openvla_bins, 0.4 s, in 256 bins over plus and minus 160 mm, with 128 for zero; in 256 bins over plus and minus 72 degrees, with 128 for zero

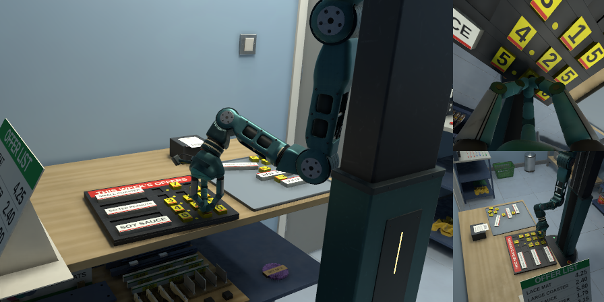R -59 152 1256, -5 95 32, 76 -17 63, 0, tips 0 -7 152, 6 3 152, -6 3 152. Base. Camera 1377, 5 -95 -32

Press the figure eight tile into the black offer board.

129 129 129 128 128 128 17 128 128 129 129 128 129 128 128 129 128 128 128
